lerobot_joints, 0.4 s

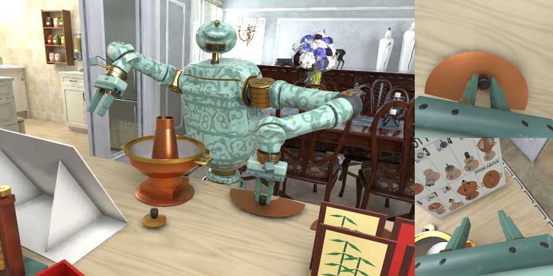R joints 129 20 -104 92 -125 87 -132, 634 -65 1042, 57 1 -82, 1 -100 0, 55. L joints 84 92 -85 122 110 -92 77, 377 434 821, 0 -1 -100, 32 -95 1, 23. Torso joints 224. Base. Camera 1098 810 1234, -73 -62 -28, -66 75 5
{"right_j1.pos": 128.7, "right_j2.pos": 20.2, "right_j3.pos": -103.8, "right_j4.pos": 91.6, "right_j5.pos": -125.1, "right_j6.pos": 86.7, "right_j7.pos": -131.7, "right_grip.pos": 50, "left_j1.pos": 84.0, "left_j2.pos": 92.0, "left_j3.pos": -85.5, "left_j4.pos": 122.1, "left_j5.pos": 109.9, "left_j6.pos": -91.5, "left_j7.pos": 76.6, "left_grip.pos": 21, "t1.pos": 223.8, "forward.pos": 0.0, "left.pos": 0.0, "turn_left.pos": 0.0}

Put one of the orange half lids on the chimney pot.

{"right_j1.pos": 128.7, "right_j2.pos": 20.2, "right_j3.pos": -103.8, "right_j4.pos": 91.5, "right_j5.pos": -125.1, "right_j6.pos": 86.7, "right_j7.pos": -131.7, "right_grip.pos": 50, "left_j1.pos": 90.5, "left_j2.pos": 91.4, "left_j3.pos": -73.3, "left_j4.pos": 122.2, "left_j5.pos": 129.9, "left_j6.pos": -113.4, "left_j7.pos": 86.7, "left_grip.pos": 0, "t1.pos": 223.9, "forward.pos": 0.1, "left.pos": 0.1, "turn_left.pos": 0.0}
